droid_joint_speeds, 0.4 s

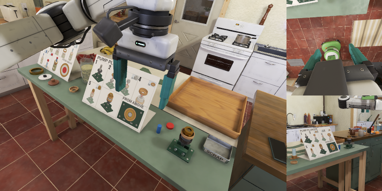R joints -21 91 62 114 -103 -115 -96, 628 -186 429, 0 0 -100, 0 -100 0, 94. Torso joints 540. Base. Camera 388 -295 609, 75 32 -58, 46 -88 11

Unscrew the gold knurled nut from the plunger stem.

[0.00, 0.00, 0.00, 0.00, 0.00, 0.00, 0.01, 0.00, 0.000, 0.037, 0.000, 0.000]
